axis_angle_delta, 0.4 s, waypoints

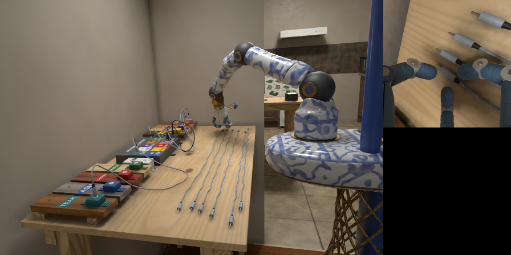R 451 -539 33, -8 -53 -84, 14 83 -54, 30, tips 0 -23 133, 20 11 133, -20 11 133. Base. Camera 248 988 395, 25 -94 -23, -97 -24 -6

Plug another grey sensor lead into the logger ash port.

position: 0.9 -0.1 -1.4; rotation: -0.05 0.36 0.93 3.0; gripper: 2.4; thumb: 0.0 0.2 0.0; index: -0.1 0.0 0.0; middle: 0.1 0.0 0.0
base: 0.0 0.0 0.0
